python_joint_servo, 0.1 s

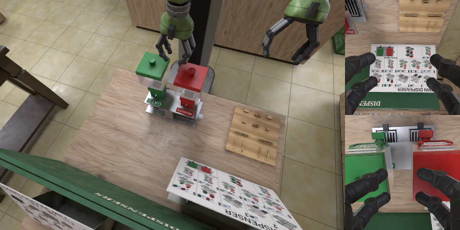R joints -31 30 64 16 48 -137 -7, 571 76 1151, 7 -4 -100, 2 100 -4, 37, tips 18 -26 147, 18 26 147, -18 26 146, -18 -26 147. L joints 34 -18 79 74 73 -142 -60, 494 396 1186, 48 0 -88, 1 100 0, 70, tips 19 43 146, 18 -43 146, -18 -43 147, -18 43 147. Torso joints 841. Base. Camera 951 222 1575, -37 -17 -91, -35 94 -4
right.servo_j([-0.541, 0.528, 1.124, 0.271, 0.835, -2.399, -0.127])
right.gripper.move(0.037)
right.move_thumb(0.018, -0.026, 0.147)
right.move_index(0.018, 0.026, 0.147)
right.move_middle(-0.018, 0.026, 0.146)
right.move_ring(-0.018, -0.026, 0.147)
left.servo_j([0.597, -0.320, 1.381, 1.300, 1.266, -2.483, -1.049])
left.gripper.move(0.070)
left.move_thumb(0.019, 0.043, 0.146)
left.move_index(0.018, -0.043, 0.146)
left.move_middle(-0.018, -0.043, 0.147)
left.move_ring(-0.018, 0.043, 0.147)
torso.move(0.841)
base.move(0.000, 0.000, 0.000)

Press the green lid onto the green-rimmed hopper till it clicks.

right.servo_j([-0.597, 0.657, 0.983, 0.247, 0.805, -2.314, -0.126])
right.move_thumb(0.019, -0.026, 0.146)
right.move_index(0.018, 0.027, 0.146)
right.move_middle(-0.018, 0.025, 0.146)
left.servo_j([0.596, -0.323, 1.383, 1.301, 1.267, -2.484, -1.047])
left.move_thumb(0.019, 0.044, 0.146)
left.move_middle(-0.018, -0.044, 0.147)
